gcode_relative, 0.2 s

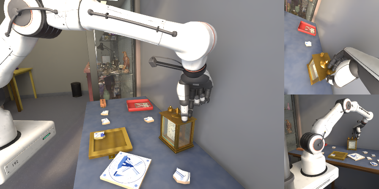R 772 80 159, 0 0 -100, 37 93 0, 26, tips 21 43 177, 34 90 178, 9 90 178, -14 57 93, -30 56 84. Base. Camera 627 -439 398, -4 95 -30, 100 4 -1

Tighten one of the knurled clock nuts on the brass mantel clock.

G91 G1 X0.1 Y-0.2 Z-0.3 A-0.1 B0.2 C1.2 S25.7
M100 (little) -0.3 0.0 1.0
